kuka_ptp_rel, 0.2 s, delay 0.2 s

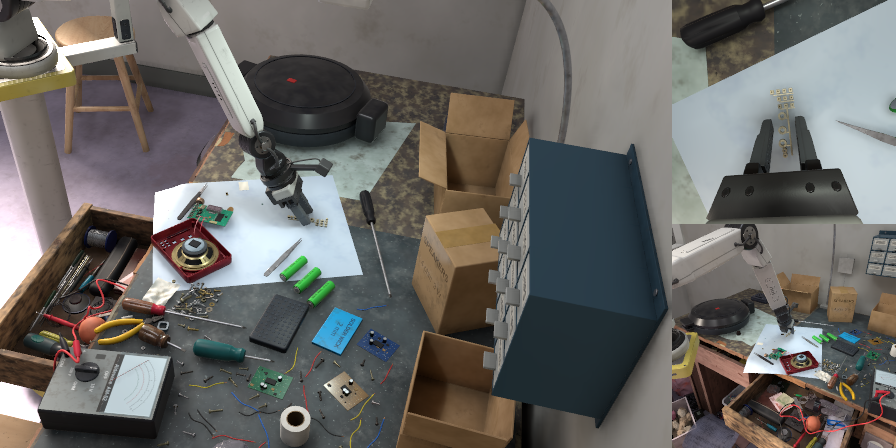R joints -41 68 86 -50 -7 -139, 537 393 18, 33 41 -85, 78 -63 0, 25. Camera 1425 -192 926, -60 45 -66, 54 84 8

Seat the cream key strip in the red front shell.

PTP_REL {A1 -0.01, A2 0.05, A3 -0.04, A4 0.09, A5 0.00, A6 -0.09}
